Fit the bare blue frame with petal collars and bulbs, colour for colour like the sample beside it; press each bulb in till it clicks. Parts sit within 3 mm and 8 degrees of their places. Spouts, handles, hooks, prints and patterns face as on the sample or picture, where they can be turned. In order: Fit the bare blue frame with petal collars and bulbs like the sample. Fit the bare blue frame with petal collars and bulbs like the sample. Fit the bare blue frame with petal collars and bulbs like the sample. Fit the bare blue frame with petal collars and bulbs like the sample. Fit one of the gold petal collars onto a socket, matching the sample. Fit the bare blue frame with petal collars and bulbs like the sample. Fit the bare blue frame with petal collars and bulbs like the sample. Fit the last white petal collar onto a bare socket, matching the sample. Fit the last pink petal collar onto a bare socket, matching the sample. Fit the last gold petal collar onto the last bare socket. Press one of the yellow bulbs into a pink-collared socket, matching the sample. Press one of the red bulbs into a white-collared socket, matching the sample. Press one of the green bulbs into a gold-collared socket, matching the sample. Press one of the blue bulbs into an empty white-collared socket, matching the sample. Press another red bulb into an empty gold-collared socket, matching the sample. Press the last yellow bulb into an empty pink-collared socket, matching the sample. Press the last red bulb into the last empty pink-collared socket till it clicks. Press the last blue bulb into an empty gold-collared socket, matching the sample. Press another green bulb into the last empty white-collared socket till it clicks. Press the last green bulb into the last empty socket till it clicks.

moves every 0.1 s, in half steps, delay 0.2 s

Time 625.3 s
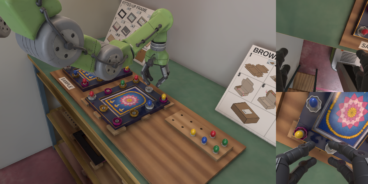C534 R525623443500600501407500536024t519480647i518520646m482519646r482481647e476571381 L379605508500600500580500439126t518574647i518426647m482426647r482574647e377563433

R560500399
R560500399
R560500399
R560500401
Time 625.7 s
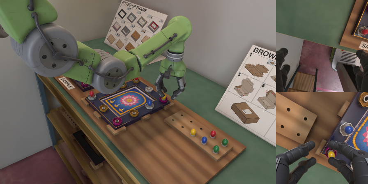C534 R537623422500600500407500536024t519480647i518520646m482520646r482480647e479573371 L379605508500600500580500439126t518574647i518426647m482426647r482574647e377563433

R556504403
R549510416
R539516433
R526520457
